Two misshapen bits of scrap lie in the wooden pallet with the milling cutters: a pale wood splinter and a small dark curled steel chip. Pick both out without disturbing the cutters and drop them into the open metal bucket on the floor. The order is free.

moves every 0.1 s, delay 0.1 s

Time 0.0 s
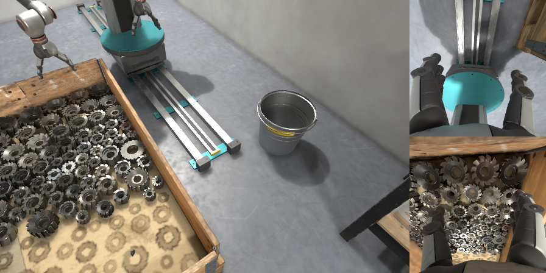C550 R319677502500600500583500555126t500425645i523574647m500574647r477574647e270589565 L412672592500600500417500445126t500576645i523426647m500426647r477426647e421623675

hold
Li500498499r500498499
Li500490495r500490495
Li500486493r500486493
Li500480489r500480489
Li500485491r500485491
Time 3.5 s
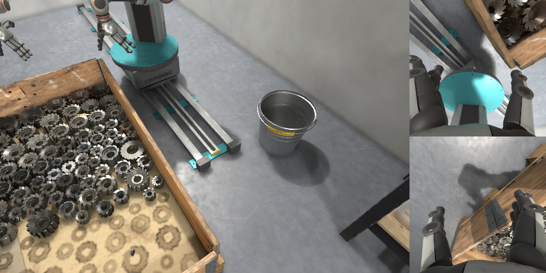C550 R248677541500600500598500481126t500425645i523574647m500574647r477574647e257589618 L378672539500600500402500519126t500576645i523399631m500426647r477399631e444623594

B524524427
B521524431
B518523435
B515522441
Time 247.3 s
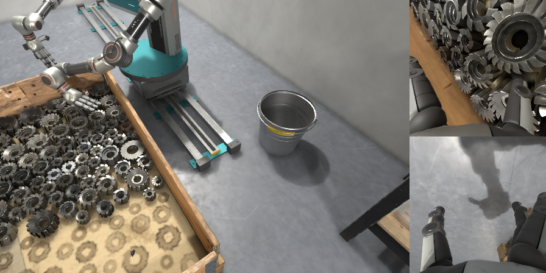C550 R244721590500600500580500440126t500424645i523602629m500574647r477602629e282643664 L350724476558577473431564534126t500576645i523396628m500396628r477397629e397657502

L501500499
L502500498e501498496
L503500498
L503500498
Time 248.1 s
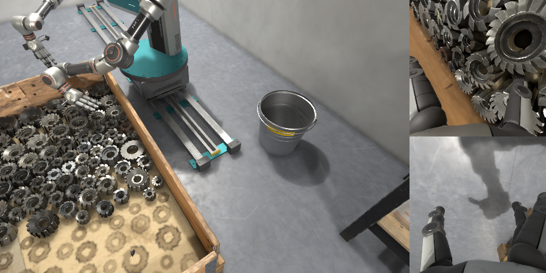C550 R244721590500600500580500440126t500424645i523602629m500574647r477602629e282643664 L351724476558577473431564534126t500577644i523396628m500396628r477397629e399658500

hold
L500500499
hold
L499500498
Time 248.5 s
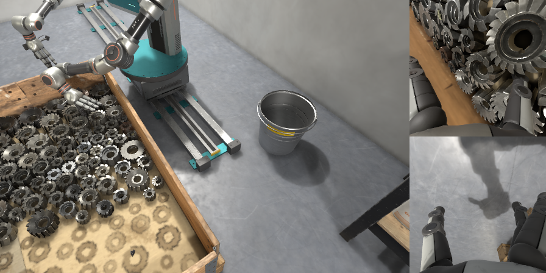C550 R244721590500600500580500440126t500424645i523602629m500574647r477602629e282643664 L351724476558577473431564534126t500577644i523396628m500396628r477397629e399658500

hold
hold
hold
hold
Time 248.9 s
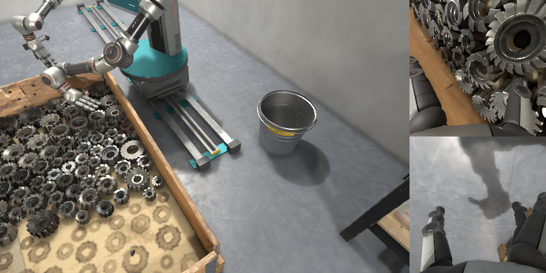C550 R244721590500600500580500440126t500424645i523602629m500574647r477602629e282643664 L350723476558577473431564534126t500576645i523396628m500396628r477397629e398657501

L500500499
hold
L499500499
hold
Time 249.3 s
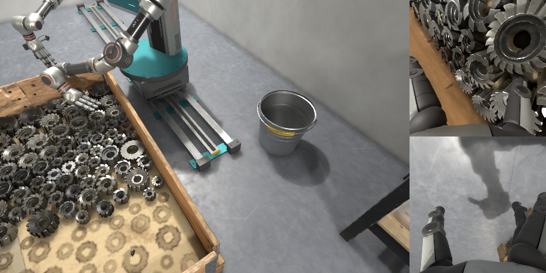C550 R244721590500600500580500440126t500424645i523602629m500574647r477602629e282643664 L350723476558577473431564534126t500576645i523396628m500396628r477397629e398657501

hold
hold
L500500499
hold
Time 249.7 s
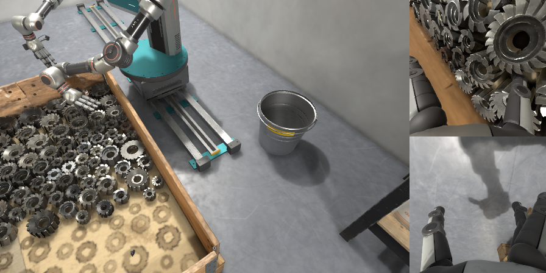C550 R244721590500600500580500440126t500424645i523602629m500574647r477602629e282643664 L350723476558577473431564534126t500576645i523396628m500396628r477397629e398657501

L500500498
hold
L500500499
hold
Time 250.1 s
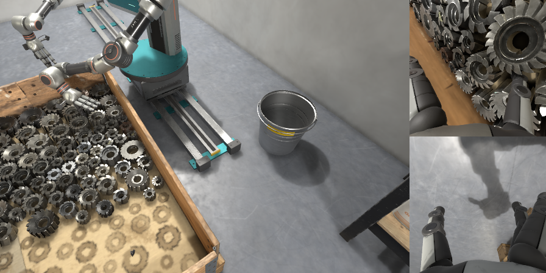C550 R244721590500600500580500440126t500424645i523602629m500574647r477602629e282643664 L350723475558577473431564534126t500575645i523396628m500396628r477397629e398657501

hold
hold
hold
hold
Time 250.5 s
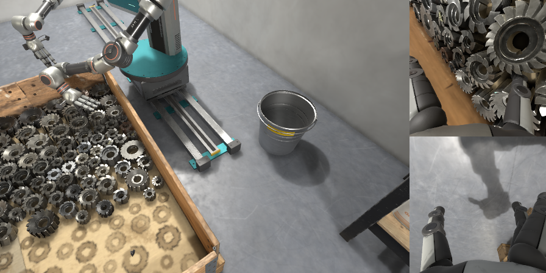C550 R244721590500600500580500440126t500424645i523602629m500574647r477602629e282643664 L350723475558577473431564534126t500575645i523396628m500396628r477397629e398657501

L500500499
hold
hold
hold
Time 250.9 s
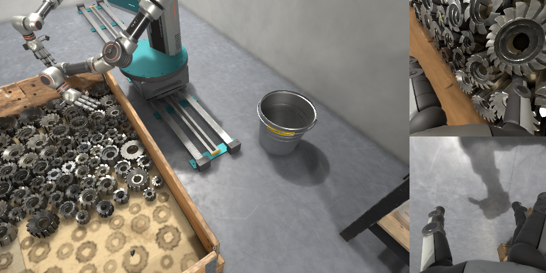C550 R244721590500600500580500440126t500424645i523602629m500574647r477602629e282643664 L350723475559576473431565533126t500575645i523396628m500396628r477397629e397657501

L499500500
hold
hold
L500500499501500499500
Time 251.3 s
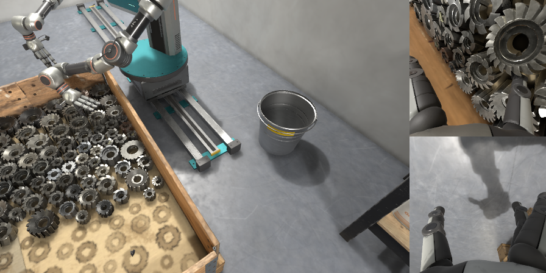C550 R244721590500600500580500440126t500424645i523602629m500574647r477602629e282643664 L349723475559576473431565533126t500575645i523396628m500396628r477397629e397656501

L500500498502500499500
hold
hold
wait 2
L499500499
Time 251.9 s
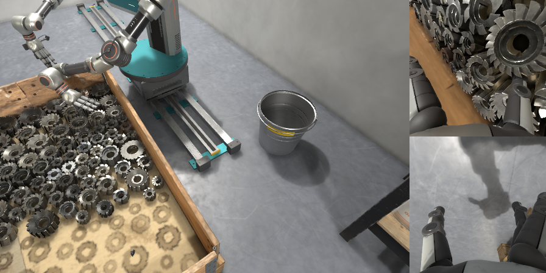C550 R244721590500600500580500440126t500424645i523602629m500574647r477602629e282643664 L349723474559576474432565534126t500575645i523396628m500396628r477397629e396656501

hold
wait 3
L500500499
hold
hold
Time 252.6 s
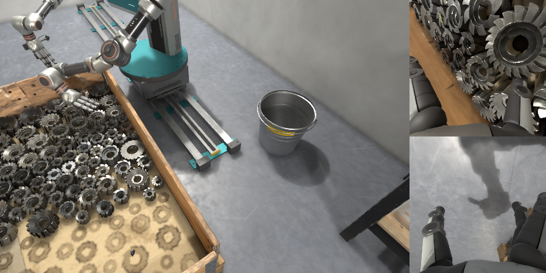C550 R244721590500600500580500440126t500424645i523602629m500574647r477602629e282643664 L349723474559576474432565534126t500575645i523396628m500396628r477397629e396655502

hold
L501501502t500499500
L502502504
L502502505
L502502505501500499500
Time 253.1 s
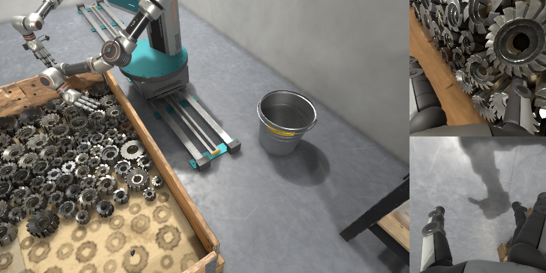C550 R244721590500600500580500440126t500424645i523602629m500574647r477602629e282643664 L350723475559576474432565534126t500574645i523396628m500396628r477397629e396656502

L502503505
L501504504501500500500
L501503503
L501503501
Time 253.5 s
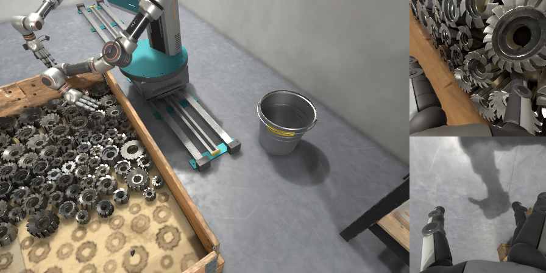C550 R244721590500600500580500440126t500424645i523602629m500574647r477602629e282643664 L350725477560576475432565535126t500574645i523396628m500396628r477397629e397657502

L500503500
hold
L500502500
L500502500
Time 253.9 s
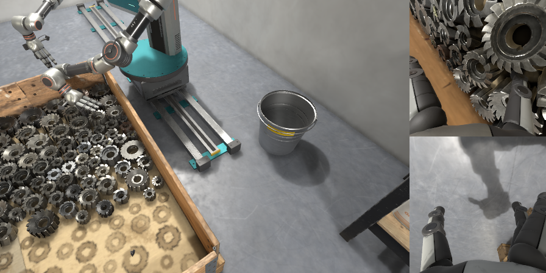C550 R244721590500600500580500440126t500424645i523602629m500574647r477602629e282643664 L350726477560576475432565535126t500574645i523396628m500396628r477397629e397657503

hold
hold
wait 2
L500501500
hold
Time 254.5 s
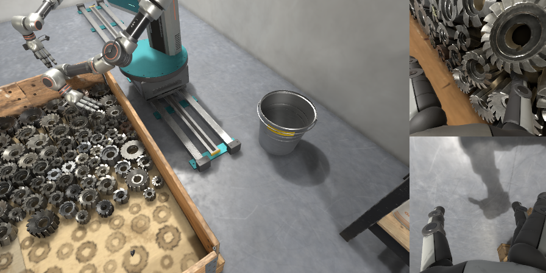C550 R244721590500600500580500440126t500424645i523602629m500574647r477602629e282643664 L350726477560576475432565535126t500574645i523396628m500396628r477397629e397657503

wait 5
L500501500
hold
hold
L500501499
hold
L500501498
L500500498499500500500
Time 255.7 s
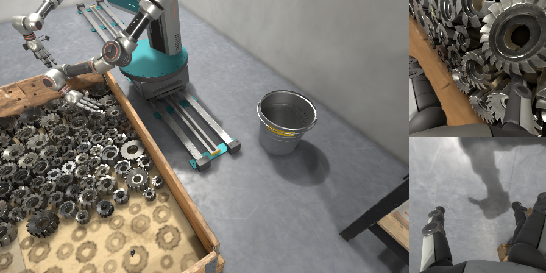C550 R244721590500600500580500440126t500424645i523602629m500574647r477602629e282643664 L350726477560577475432564535126t500574645i523396628m500396628r477397629e396657503

L501500498
hold
L500501499
hold
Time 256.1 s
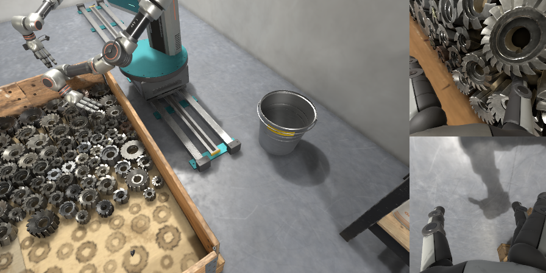C550 R244721590500600500580500440126t500424645i523602629m500574647r477602629e282643664 L350726476559576475432564535126t500574645i523396628m500396628r477397629e396657503

hold
L500500499499500500500
hold
hold
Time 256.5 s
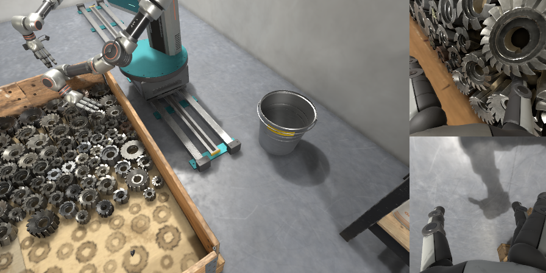C550 R244721590500600500580500440126t500424645i523602629m500574647r477602629e282643664 L350726476559577475432564535126t500574645i523396628m500396628r477397629e397657503

hold
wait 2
L501499500498499500500
L501498500
L500497500
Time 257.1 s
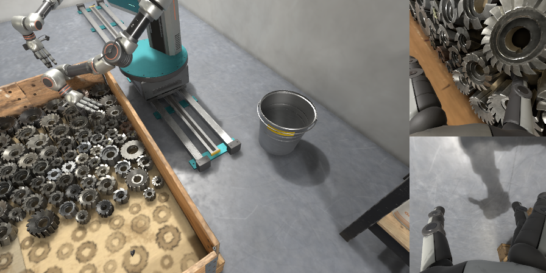C550 R244721590500600500580500440126t500424645i523602629m500574647r477602629e282643664 L350726476559576474432565534126t500575645i523396628m500396628r477397629e397657503

hold
L500498500499500501500
hold
hold
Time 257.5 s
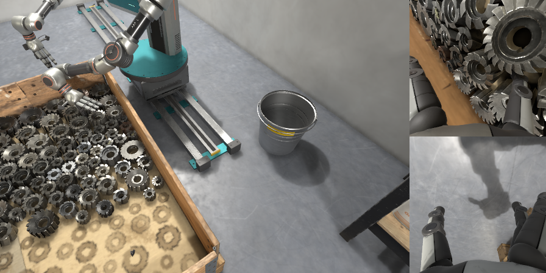C550 R244721590500600500580500440126t500424645i523602629m500574647r477602629e282643664 L351725476559576473432565534126t500575645i523396628m500396628r477397629e398658502

hold
L500499499
L500498499
L500498499
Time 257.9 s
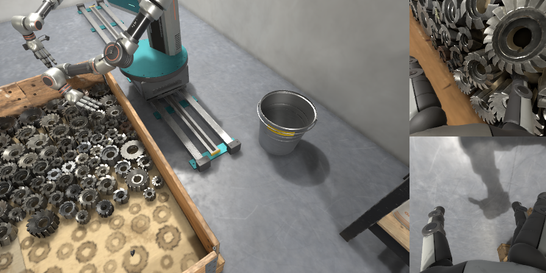C550 R244721590500600500580500440126t500424645i523602629m500574647r477602629e282643664 L351725476559576473432564534126t500575645i523396628m500396628r477397629e398658502

L500498499
L500498499
L500498498
hold
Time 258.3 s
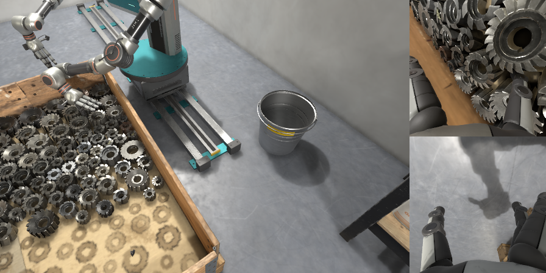C550 R244721590500600500580500440126t500424645i523602629m500574647r477602629e282643664 L350724476559576473432564534126t500575645i523396628m500396628r477397629e398658502

hold
L501501499
hold
hold
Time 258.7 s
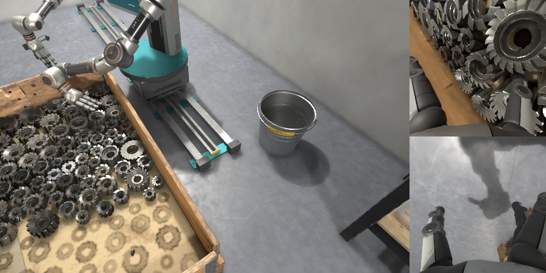C550 R244721590500600500580500440126t500424645i523602629m500574647r477602629e282643664 L351724476559577473431564534126t500575645i523396628m500396628r477397629e398658501

L501500500497499500500
L502500501496499501500e504501495
L502500501496499502500t500499501
L502500501496499502500e504499493
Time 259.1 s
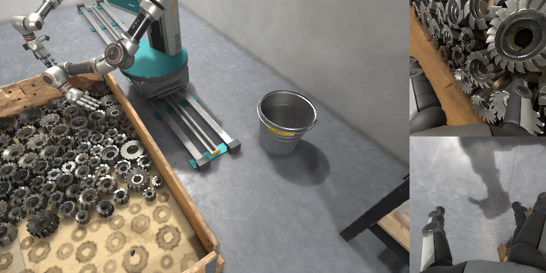C550 R244721590500600500580500440126t500424645i523602629m500574647r477602629e282643664 L351724477557577471430564532126t500575645i523396628m500396628r477397629e400658500

hold
L500500500499500500500
L500500500
hold
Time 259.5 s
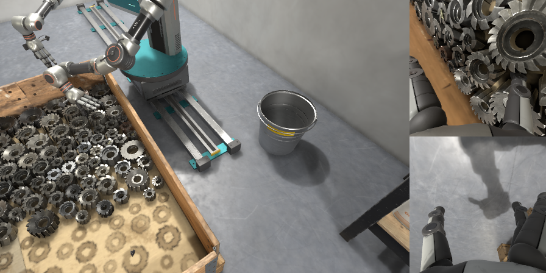C550 R244721590500600500580500440126t500424645i523602629m500574647r477602629e282643664 L351724477557576469430565530126t500574645i523396628m500396628r477397629e401658499

hold
Li500501500m500501501r500500499
Li500507506m500508507r500507506
Lt500501500i500516512m500518513r500516512
Li500522514m500525516r500522514
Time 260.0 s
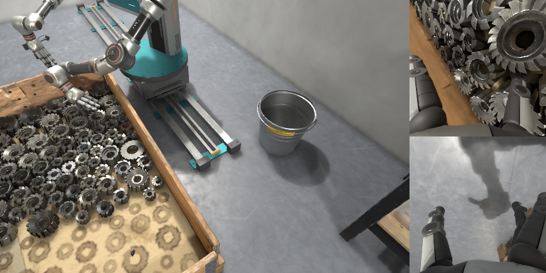C550 R244721590500600500580500440126t500424645i523602629m500574647r477602629e282643664 L351724477557576469430565530126t500574645i523402634m500400632r477402633e401658499

Li500517509m500522512
Li500508504m500514507r500508504
Li500500499
Li500497497
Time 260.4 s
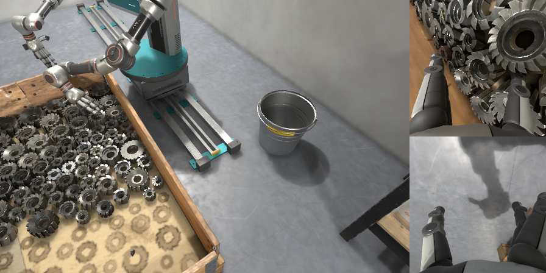C550 R244721590500600500580500440126t500424645i523602629m500574647r477602629e282643664 L351724477557576469430565530126t500576645i523426648m500424646r477426648e401658499

Li500496497r500496497
L500500500501500499500i500495497r500495497
L500501501502500499500r500495497
L500501501504500499500r500495497
L499502501504500498500r500495497
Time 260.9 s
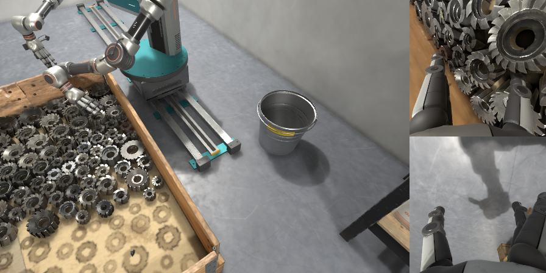C550 R244721590500600500580500440126t500424645i523602629m500574647r477602629e282643664 L351724477558576471430565531126t500575646i523427649m500426647r477427649e400658499

L499503501504500498500r500495497
L499503500504500498500r500495497
L500503499r500495497
L500503500r500495497
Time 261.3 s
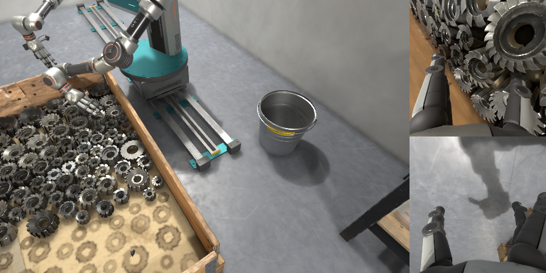C550 R244721590500600500580500440126t500424645i523602629m500574647r477602629e282643664 L351725477560576475432565535126t500575646i523427649m500426647r477428649e397656501

Lr500495497
L500502500r500494497
hold
hold
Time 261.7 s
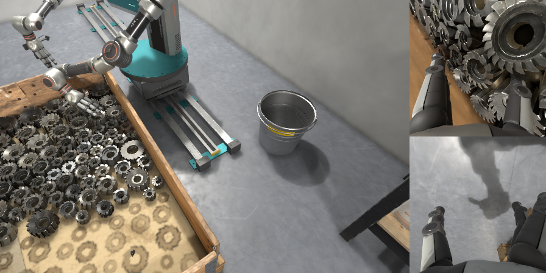C550 R244721590500600500580500440126t500424645i523602629m500574647r477602629e282643664 L351726477560576475432565535126t500575646i523427649m500426647r477427649e397656501

Lr500495497
L500501500t500501499r500496497
Lr500496497
Lr500495497
Lr500495497
Lr500495497
Lt500502499r500495497
L500500499r500495497
L500500498r500495497
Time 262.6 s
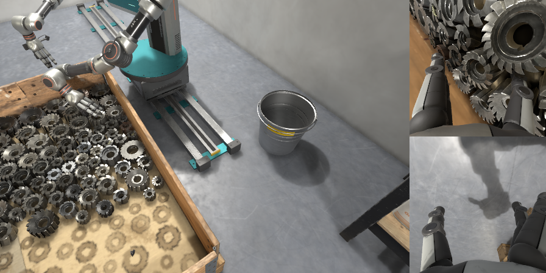C550 R244721590500600500580500440126t500424645i523602629m500574647r477602629e282643664 L351726477560576475432564535126t500575645i523427649m500426647r477427649e397656501

L500501498499500500500r500495497
L500501498r500495497
L500501498499500500500r500495497
L500500498r500495497
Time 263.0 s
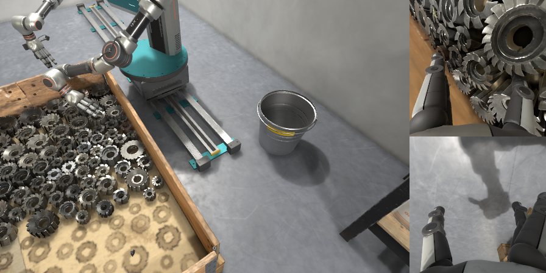C550 R244721590500600500580500440126t500424645i523602629m500574647r477602629e282643664 L351726476559576475432564535126t500576645i523427649m500426647r477428649e397656501

Lr500495497
Lr500494497
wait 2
Lr500495497
L500499499r500496497
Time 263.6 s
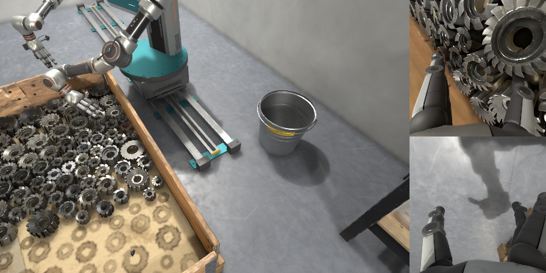C550 R244721590500600500580500440126t500424645i523602629m500574647r477602629e282643664 L351726476559576474432565535126t500576644i523427649m500426647r477427649e397656501

L500497499r500496497
L500496499r500495497
L500496499t500499501
L500497500
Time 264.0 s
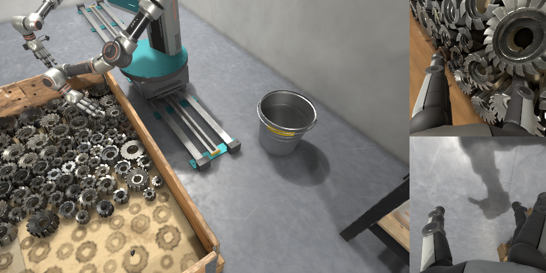C550 R244721590500600500580500440126t500424645i523602629m500574647r477602629e282643664 L351725476560576474432565535126t500577644i523427649m500426647r477427649e397656501

L500498499
L500498499
L500498499
L499499499
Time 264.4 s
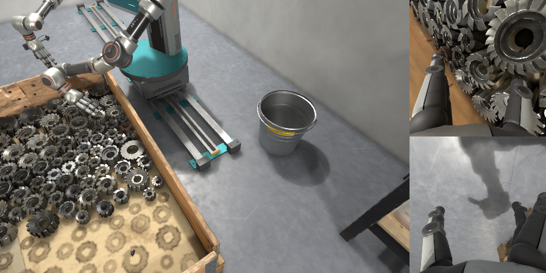C550 R244721590500600500580500440126t500424645i523602629m500574647r477602629e282643664 L351724476559576474432565535126t500577645i523427649m500426647r477427649e398656500

L500499499t500498501
hold
Lt500499500
hold
